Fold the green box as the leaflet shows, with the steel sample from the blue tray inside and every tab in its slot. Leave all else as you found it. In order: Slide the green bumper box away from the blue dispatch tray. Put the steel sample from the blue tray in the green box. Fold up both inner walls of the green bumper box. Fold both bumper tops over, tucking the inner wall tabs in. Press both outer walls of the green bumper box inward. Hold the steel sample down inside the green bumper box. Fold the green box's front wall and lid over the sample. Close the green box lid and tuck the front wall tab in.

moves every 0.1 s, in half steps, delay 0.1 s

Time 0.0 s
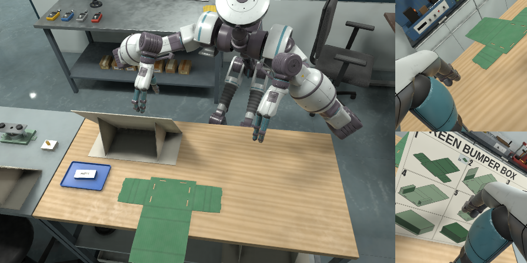C549 R438716488500600501457501410119t521487652i530630654m506630655e393724589 L560704435500600500543501590119t521514652i530370654m506370654e657728454

hold
R500496500 L500498500
R500490500e499484504 L500490500e502488501
R500480500e500470508 L500478500e501478503
R499468502e500458513 L501468503e503468505
R501460503e501452511 L501460503e500464506
R502452501e501446509 L499454502e500456506
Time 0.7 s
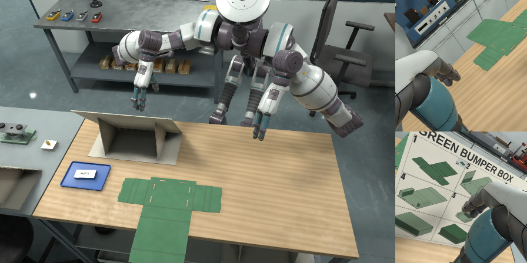C549 R438711488500600501457501410119t521487652i530630654m506630655e393717590 L561700435500600500543501590119t521514652i530370654m506370654e657722455

R500444500e502442507 L500446500e497450503
R500438500e501440503 L500438500e494446500
R500442500e501442504 L500440500e494448500
R500448500e503446505 L500448500497500501500e497452503
R500450500497500501500e502448507 L500452500e499454504
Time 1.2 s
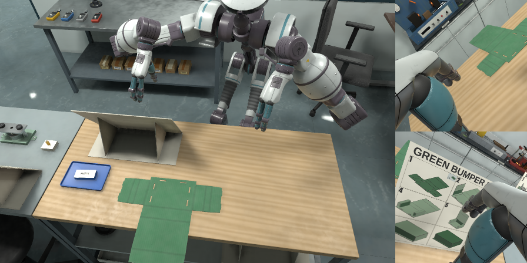C549 R439697488500600501457501410119t521487652i530630654m506630655e393702591 L561685436500600500543501590119t521514652i530370654m506370654e655709455

R500452500e503452505 L500452500e499456504
R500452500e503452505 L500452500e497454503
R500456500e503452505 L500456500e501454504
R500456500e503452505 L500456500e501456504
R500458500e502452507 L500458500e501456504
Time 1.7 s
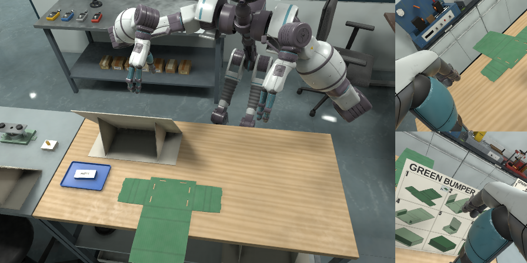C549 R438686488500600499457499410119t521487652i530630654m506630655e394692592 L561675435499600499543502590119t521514652i530370654m506370654e655700456

R500456500e503452505 L500456500e501456504
R499456502e503454505 L500458500e501458504
R500460500e505456506 L500460500e500460506
R500456500e504452508 L500456500e501456509
R500452500e505446510 L501452503e503450509
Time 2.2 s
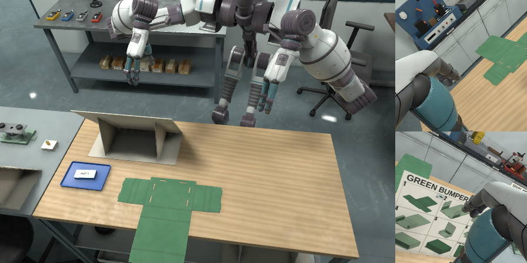C549 R438675488500600499457499410119t521487652i530630654m506630655e394679594 L561663436499600499543502590119t521514652i530370654m506370654e655687457

R501448503e505442512 L501450503e503448509
R501452503e505444512 L501452503e505450512
R502452501e507442513 L500450500e505448512
R500448500e507440513 L500448500e506446514
R500448500e508440515 L500450500e505446516
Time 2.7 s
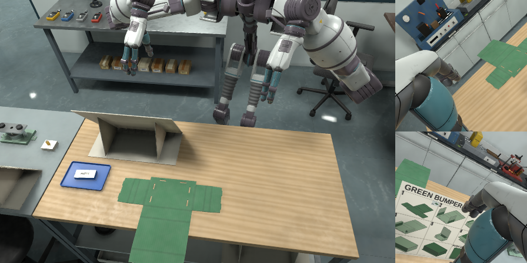C549 R439663489500600499457499410119t521487652i530630654m506630655e396667596 L561652436499600499543502590119t521514652i530370654m506370654e656677460

R500452500e509440518 L500452500e509448519
R500452500e510438520 L500452500e508446521
R500458500e512440523 L500458500e509450524
R500468500e514446523 L500468500e513454527
R498480499e512456521 L499482497e511466526
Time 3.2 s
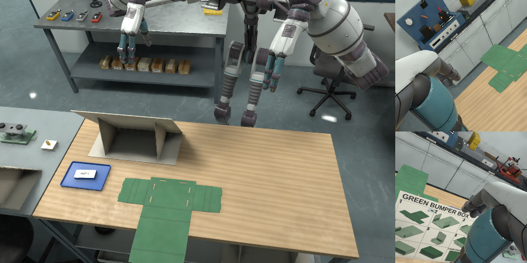C549 R439650489500600500457500410119t521487652i530630654m506630655e399649601 L561639436499600499543501590119t521514652i530370654m506370654e658661466

R499492497501500498500e510472514 L499492496500500500500e505482518
R499504497503500499500e505490506 L499504496503500499500
R499506496 L499506497
hold
hold
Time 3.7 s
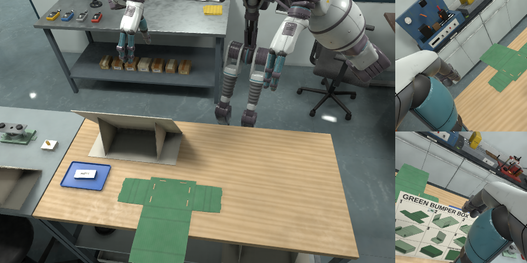C549 R438650488500600501457501410119t521487652i530630654m506630655e400646602 L561639435500600500543500590119t521514652i530370654m506370654e658659468

L501492503
hold
L491510495e504496501
L471542478498496499500e518484503
L455572463500494500500e520482504
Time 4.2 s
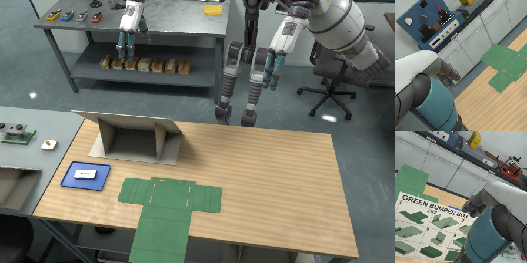C549 R438650488500600501457501410119t521487652i530630654m506630655e400645602 L560639435500600500543500590119t521514652i530370654m506370654e659659468

L449588457500492500500e502502501
R500498500 L448588459499492502500
L446588460497492501500
L446588460497494501500
L446590460497494501500
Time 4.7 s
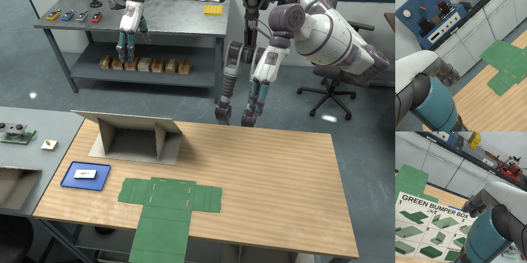C549 R438650488500600501457501410119t521487652i530630654m506630655e400645602 L548659425500600500537500593119t521514652i530370654m506370654e657661468

L446590458497492501500
L446588458497492501500
L446588458497492501500e460536500
R500500500 L446590460497494501500e458534499
L446588458497492501500e451544503
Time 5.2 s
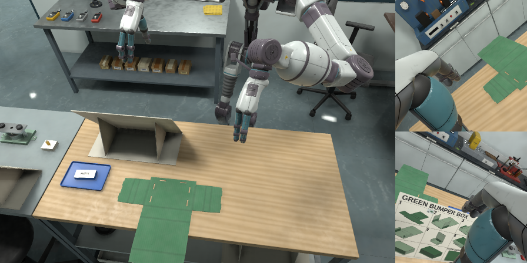C549 R438650488500600501457501410119t521487652i530630654m506630655e400645602 L533683413500600500531500595119t521514652i530370654m506370654e644672467

L446590458497492501500e443554507
L444590459497492501500e443548507
L446590460497494501500
L446590460497494501500
L446590458497492501500
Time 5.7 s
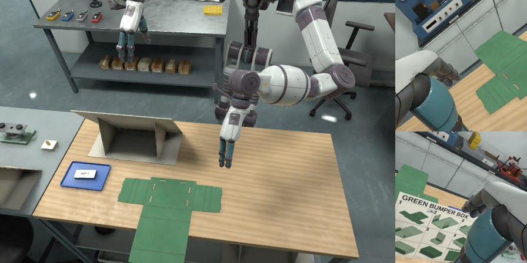C549 R438650488500600501457501410119t521487652i530630654m506630655e400645602 L521703404500600500526500597119t521514652i530370654m506370654e633681468

L446590458497492501500
L446590458496492501500
L446590458496492501500e435522507
L444590459497492501500e431518508
L446588458497494501500e426516510
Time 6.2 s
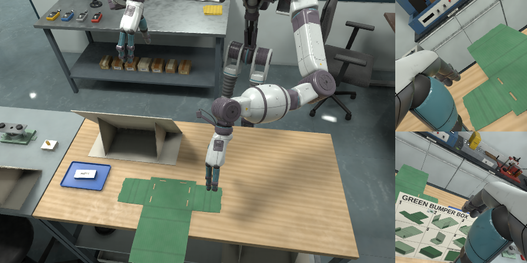C549 R438650488500600501457501410119t521487652i530630654m506630655e400645602 L508725393500600499519501598119t521514652i530370654m506370654e617689470

L446590460497494501500e420516515
L454578465497494501500e429512513
L472546481
L490514493496498501500
hold
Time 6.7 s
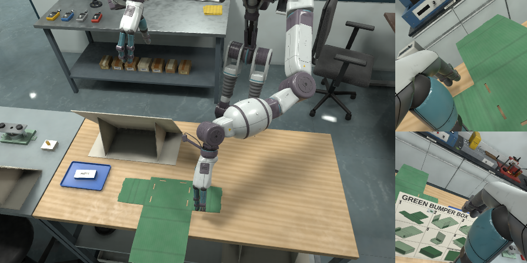C549 R438650488500600501457501410119t521487652i530630654m506630655e400645602 L497744383500600499514501599119t521514652i530370654m506370654e600691472

hold
hold
hold
hold
L498500499
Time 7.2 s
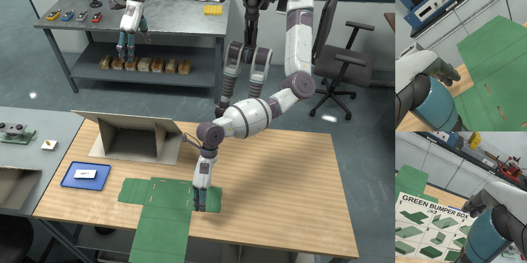C549 R438650488500600501457501410119t521487652i530630654m506630655e400645602 L497744383500600497514503599119t521514652i530370654m506370654e600691472

hold
hold
hold
hold
L499528497
L497554495502500501500
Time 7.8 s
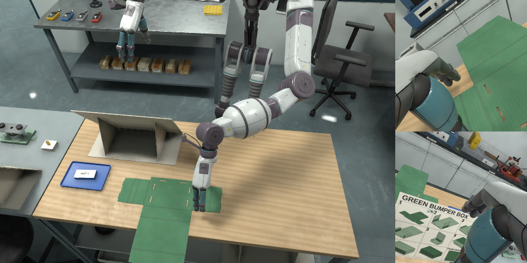C549 R438649488500600501457501410119t521487652i530630654m506630655e400645602 L496745383500600497514503599119t521514652i530370654m506370654e599692473

L499558497
L499534497
L498516499
L501516503
L501516503
